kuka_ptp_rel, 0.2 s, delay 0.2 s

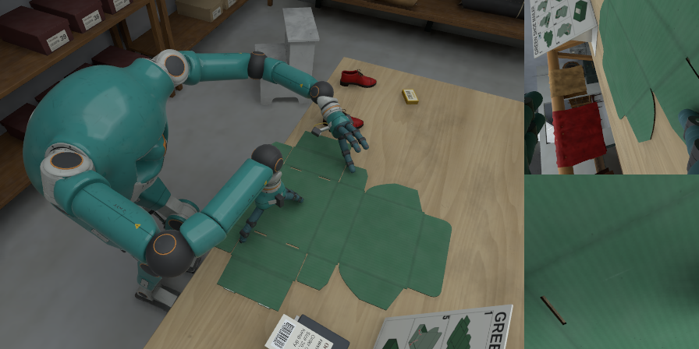R joints 112 46 -66 97 85 -96 13, 530 -50 798, 6 -1 -100, 47 88 2, 126, tips 0 -102 125, 12 102 129, -12 101 129. L joints 73 67 -30 91 -77 31 140, 705 172 887, 63 -72 -29, -7 32 -94, 126, tips 0 75 146, 12 -74 147, -12 -74 147. Torso joints 315. Base. Camera 721 -621 1674, -23 62 -75, 94 34 -1

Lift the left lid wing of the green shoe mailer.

R: PTP_REL {A1 -0.78, A2 3.16, A3 -0.10, A4 6.34, A5 0.91, A6 0.57, A7 2.68}
L: PTP_REL {A1 -0.09, A2 -0.06, A3 -0.04, A4 0.01, A5 -0.04, A6 -0.07, A7 -0.03}
SET_torso({t1 0.9})
